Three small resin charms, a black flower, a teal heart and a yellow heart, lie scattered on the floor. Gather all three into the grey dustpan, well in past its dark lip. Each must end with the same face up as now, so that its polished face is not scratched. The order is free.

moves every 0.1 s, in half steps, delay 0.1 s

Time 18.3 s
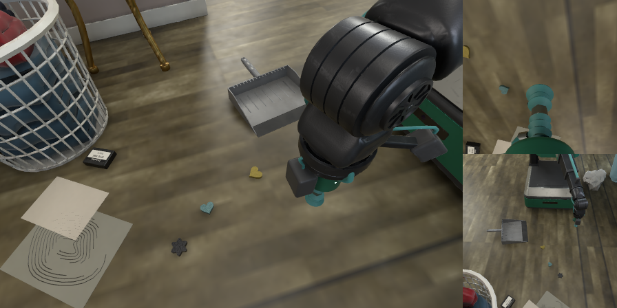C553 R517578285500600500526500403040e537522297

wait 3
R500498500e500500500
hold
Re500500500
Re500500500
Re499504502
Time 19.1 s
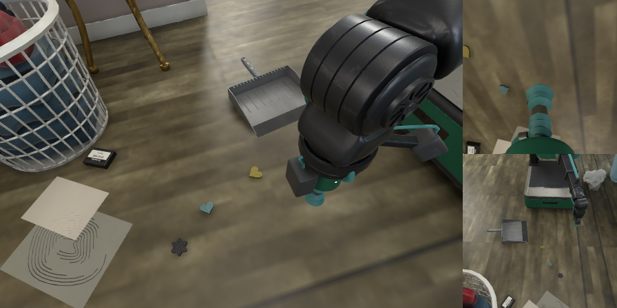C553 R517578285500600500526500403040e537522297

Re502504501
Re502504501
Re499504502
Re502506501
R500498500e502504501
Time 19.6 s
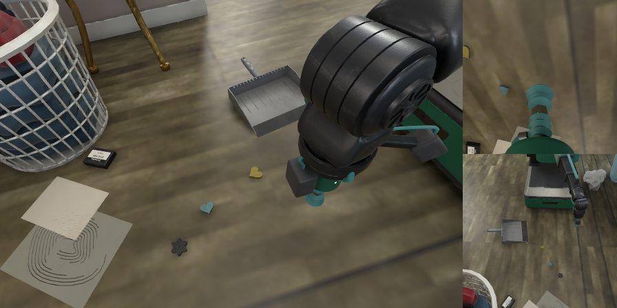C553 R517578285500600500526500403040e537523297

Re502504501
Re502506501
Re502506501
Re500504500
Re499506502
